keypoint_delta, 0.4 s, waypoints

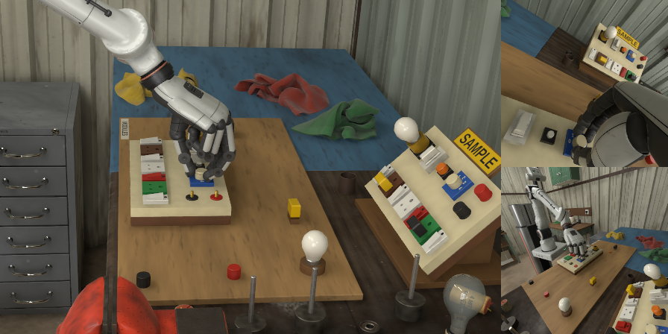R -56 673 1476, 2 100 0, 99 -2 -13, 15, tips 21 46 176, 34 83 178, 9 82 178, -15 61 79, -32 60 72. Base. Camera 755, 2 41 91, 100 -6 0

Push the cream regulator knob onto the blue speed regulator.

R503478499493500501506500500t500497500i500504500m500503500r500500500l501500500 B500500500
